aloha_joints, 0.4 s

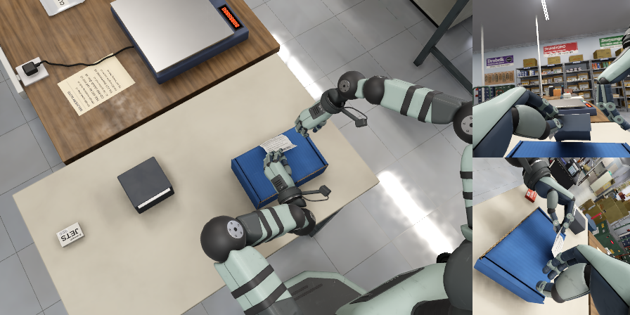R joints 124 18 29 79 4 -45 -84, 564 -107 143, -1 -10 -99, 12 99 -10, 13, tips 13 27 104, 18 52 105, 3 53 105, -10 54 102. L joints 103 15 50 118 22 93 14, 541 7 150, 73 -50 -46, -68 -50 -54, 0, tips 13 -35 104, 18 -42 105, 3 -41 103, -10 -41 102. Torso joints 744. Base. Camera 215 337 1210, 32 -19 -93, -45 -89 3
[1.791, 0.260, 0.881, 2.062, 0.380, 1.621, 0.247, 0.00, 0.013, -0.035, 0.104, 0.018, -0.042, 0.105, 0.003, -0.041, 0.103, -0.010, -0.041, 0.102, 2.169, 0.306, 0.515, 1.373, 0.078, -0.789, -1.466, 0.16, 0.013, 0.027, 0.104, 0.018, 0.052, 0.105, 0.003, 0.053, 0.105, -0.010, 0.054, 0.102, 0.744, 0.000, 0.000, 0.000]

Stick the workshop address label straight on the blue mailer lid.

[1.728, 0.211, 0.833, 2.080, 0.366, 1.723, 0.281, 0.00, 0.015, -0.044, 0.100, 0.017, -0.034, 0.102, 0.004, -0.036, 0.100, -0.010, -0.042, 0.102, 2.169, 0.306, 0.515, 1.373, 0.078, -0.789, -1.466, 0.17, 0.013, 0.027, 0.104, 0.018, 0.052, 0.105, 0.004, 0.052, 0.105, -0.010, 0.054, 0.102, 0.744, 0.000, 0.000, 0.000]
